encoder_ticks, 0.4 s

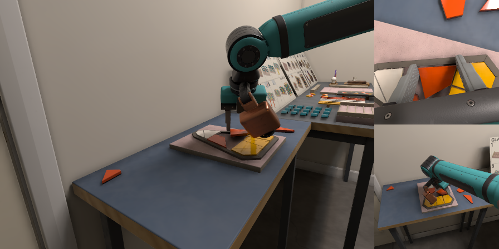R joints -40 5 100 -23 75 -86, 606 354 41, 25 -28 -93, -74 -68 0, 58. Camera 229 828 229, 77 -57 -29, -61 -79 -4
1588,2105,3184,1787,2906,1066,58

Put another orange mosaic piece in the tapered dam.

1590,2102,3191,1787,2901,1066,49
